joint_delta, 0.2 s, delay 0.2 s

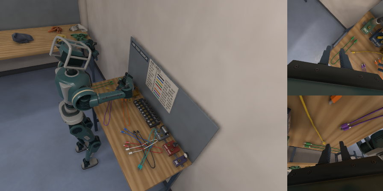R joints 94 12 -111 77 -47 65 -87, 424 47 123, -38 38 -84, -68 -73 -2, 27. L joints 126 90 -101 133 -89 104 -110, 331 382 287, 25 15 -96, 49 -87 -1, 27. Torso joints 464. Base. Camera -131 -1118 1344, 44 56 -70, 85 -50 13

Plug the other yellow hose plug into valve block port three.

R370345561240556552430500
